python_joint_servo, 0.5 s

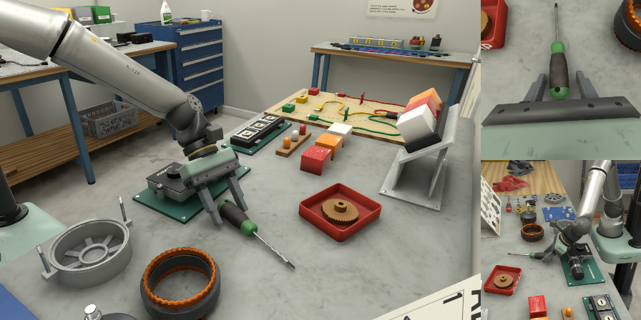R joints -41 26 16 104 -61 53 -70, 479 360 17, 63 -18 -76, -27 -96 0, 54. Torso joints 365. Base. Camera 784 -44 415, -50 72 -48, 82 57 0
arm.servo_j([-0.711, 0.455, 0.276, 1.815, -1.064, 0.933, -1.229])
arm.gripper.move(0.054)
torso.move(0.365)
base.move(0.000, 0.000, 0.000)

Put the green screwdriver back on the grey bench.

arm.servo_j([-0.704, 0.383, 0.310, 1.779, -0.983, 1.008, -1.326])
arm.gripper.move(0.090)
